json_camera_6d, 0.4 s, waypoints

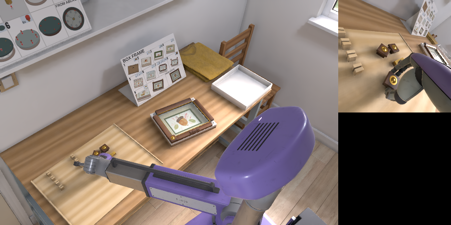R -322 274 1571, -6 68 73, 25 -70 67, 40, tips 15 20 122, 23 75 123, 6 75 123, -8 31 78, -19 32 70. Base. Camera 1390, 6 -68 -73
{"arm": {"position": [-0.322, 0.274, 1.571], "rotation": [-0.967, -0.220, 0.125, 0.246, -0.702, 0.669], "gripper": 0.040, "thumb": [0.015, 0.020, 0.122], "index": [0.023, 0.075, 0.123], "middle": [0.006, 0.075, 0.123], "ring": [-0.008, 0.031, 0.078], "little": [-0.019, 0.032, 0.070]}, "base": [0.000, 0.000, 0.000]}

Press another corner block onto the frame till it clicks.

{"arm": {"position": [-0.322, 0.274, 1.571], "rotation": [-0.967, -0.220, 0.125, 0.246, -0.702, 0.669], "gripper": 0.020, "thumb": [0.015, 0.021, 0.122], "index": [0.023, 0.070, 0.122], "middle": [0.006, 0.069, 0.123], "ring": [-0.009, 0.031, 0.078], "little": [-0.018, 0.033, 0.071]}, "base": [0.000, 0.001, 0.000]}
